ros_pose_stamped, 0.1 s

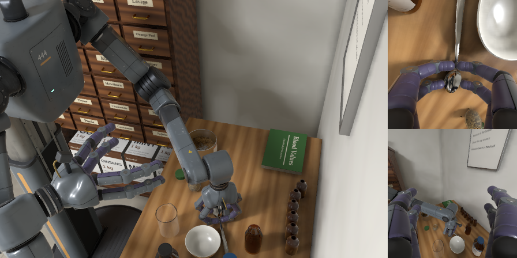R 510 -285 511, 50 86 -7, 87 -50 5, 151, tips 22 -87 176, 22 87 176, -22 87 176, -22 -87 176. L 641 -63 3, 0 0 -100, -87 -48 0, 3, tips 22 17 156, 22 -5 156, -22 -26 155, -22 26 156. Camera 848 -765 1094, -27 68 -68, 95 31 -6
right_pose: {position: {x: 0.5103, y: -0.2852, z: 0.5113}, orientation: {x: -0.624, y: -0.381, z: -0.599, w: 0.326}}
right_gripper: {position: 0.1513}
right_thumb: {thumb_x: 0.0221, thumb_y: -0.0874, thumb_z: 0.1760}
right_index: {index_x: 0.0221, index_y: 0.0872, index_z: 0.1761}
right_middle: {middle_x: -0.0221, middle_y: 0.0872, middle_z: 0.1761}
right_ring: {ring_x: -0.0221, ring_y: -0.0872, ring_z: 0.1761}
left_pose: {position: {x: 0.6408, y: -0.0634, z: 0.0025}, orientation: {x: -0.862, y: 0.508, z: 0.000, w: 0.000}}
left_gripper: {position: 0.0028}
left_thumb: {thumb_x: 0.0221, thumb_y: 0.0167, thumb_z: 0.1556}
left_index: {index_x: 0.0221, index_y: -0.0053, index_z: 0.1555}
left_middle: {middle_x: -0.0221, middle_y: -0.0255, middle_z: 0.1551}
left_ring: {ring_x: -0.0221, ring_y: 0.0261, ring_z: 0.1562}

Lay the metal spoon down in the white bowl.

left_pose: {position: {x: 0.6409, y: -0.0610, z: 0.0036}, orientation: {x: -0.862, y: 0.508, z: 0.000, w: 0.000}}
left_gripper: {position: 0.0000}
left_thumb: {thumb_x: 0.0221, thumb_y: 0.0153, thumb_z: 0.1546}
left_index: {index_x: 0.0221, index_y: -0.0019, index_z: 0.1536}
left_middle: {middle_x: -0.0221, middle_y: -0.0225, middle_z: 0.1540}
left_ring: {ring_x: -0.0221, ring_y: 0.0218, ring_z: 0.1544}
